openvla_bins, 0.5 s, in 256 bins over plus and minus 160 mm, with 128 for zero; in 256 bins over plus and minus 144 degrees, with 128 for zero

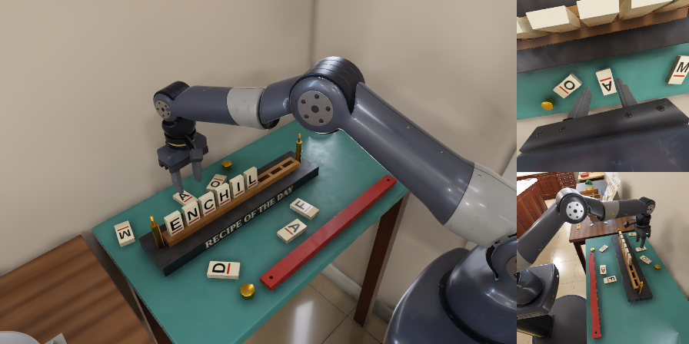R -174 26 865, -1 77 63, -65 48 -59, 48. Camera 626, -3 -78 -62

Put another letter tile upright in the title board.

124 140 138 128 129 127 111
